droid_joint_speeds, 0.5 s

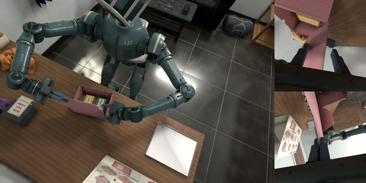R joints 109 35 -107 65 -15 77 -72, 541 -90 262, -17 85 -51, -98 -12 12, 2. L joints 84 49 -85 97 -46 49 -52, 493 64 146, 4 -87 -50, 99 10 -10, 56. Torso joints 255. Base. Camera 770 269 974, -49 -7 -87, -33 94 11

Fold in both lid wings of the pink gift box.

[0.00, 0.00, 0.00, 0.00, 0.00, 0.00, 0.00, 1.00, 0.01, -0.13, -0.01, -0.08, -0.04, -0.04, 0.06, 0.77, 0.000, 0.000, 0.000, 0.000]
